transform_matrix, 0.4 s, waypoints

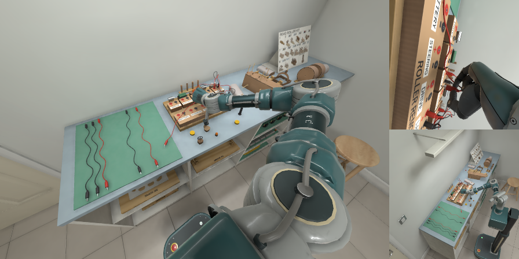R 593 -451 906, 44 -72 -53, 85 52 0, 1, tips 18 35 106, 18 56 108, 6 45 65, -10 43 58, -21 41 53. Base. Head -36 52. Camera 114 -49 1397, 50 -36 -79, -58 -81 0
matrix: -0.280 0.854 0.439 0.593 0.456 0.521 -0.722 -0.451 -0.845 -0.002 -0.535 0.906; gripper: 0.001; thumb: 0.018 0.035 0.106; index: 0.018 0.056 0.108; middle: 0.006 0.045 0.065; ring: -0.010 0.043 0.058; little: -0.021 0.041 0.053
base: 0.000 0.000 0.000
head: -0.621 0.901

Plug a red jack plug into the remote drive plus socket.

matrix: -0.279 0.853 0.440 0.593 0.455 0.521 -0.722 -0.453 -0.846 -0.002 -0.534 0.901; gripper: 0.000; thumb: 0.018 0.039 0.104; index: 0.019 0.052 0.106; little: -0.022 0.041 0.052
head: -0.622 0.902
